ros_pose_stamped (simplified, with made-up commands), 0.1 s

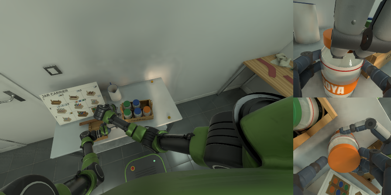R 520 137 121, 7 9 -99, -79 61 0, 55, tips 0 -35 144, 12 37 146, -12 39 147. L 515 143 67, 70 -69 -21, -70 -71 0, 63, tips 0 40 144, 12 -41 146, -12 -40 147. Base. Head -17 56. Camera 102 -18 926, 53 -16 -83, -29 -96 0
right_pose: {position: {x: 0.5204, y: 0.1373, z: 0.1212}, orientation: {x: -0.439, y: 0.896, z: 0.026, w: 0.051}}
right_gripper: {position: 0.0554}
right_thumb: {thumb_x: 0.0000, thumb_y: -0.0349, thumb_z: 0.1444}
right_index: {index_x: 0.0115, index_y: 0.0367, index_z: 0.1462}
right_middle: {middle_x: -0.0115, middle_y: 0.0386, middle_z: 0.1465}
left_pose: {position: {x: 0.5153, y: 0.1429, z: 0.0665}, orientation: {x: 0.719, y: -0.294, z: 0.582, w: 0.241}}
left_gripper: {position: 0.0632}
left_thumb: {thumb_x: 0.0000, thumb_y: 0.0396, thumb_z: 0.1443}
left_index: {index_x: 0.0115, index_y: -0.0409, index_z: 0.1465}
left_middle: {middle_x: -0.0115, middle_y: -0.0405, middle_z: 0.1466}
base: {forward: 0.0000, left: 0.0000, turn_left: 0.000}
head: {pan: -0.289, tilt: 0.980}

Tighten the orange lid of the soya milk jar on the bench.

right_pose: {position: {x: 0.5200, y: 0.1371, z: 0.1209}, orientation: {x: -0.438, y: 0.897, z: 0.025, w: 0.051}}
right_gripper: {position: 0.0630}
right_thumb: {thumb_x: 0.0000, thumb_y: -0.0399, thumb_z: 0.1454}
right_index: {index_x: 0.0115, index_y: 0.0388, index_z: 0.1462}
right_middle: {middle_x: -0.0115, middle_y: 0.0406, middle_z: 0.1465}
left_pose: {position: {x: 0.5144, y: 0.1427, z: 0.0668}, orientation: {x: 0.719, y: -0.293, z: 0.583, w: 0.239}}
left_gripper: {position: 0.0482}
left_thumb: {thumb_x: 0.0000, thumb_y: 0.0056, thumb_z: 0.1353}
left_index: {index_x: 0.0115, index_y: -0.0079, index_z: 0.1376}
left_middle: {middle_x: -0.0115, middle_y: -0.0084, middle_z: 0.1386}
base: {forward: 0.0000, left: -0.0001, turn_left: 0.000}
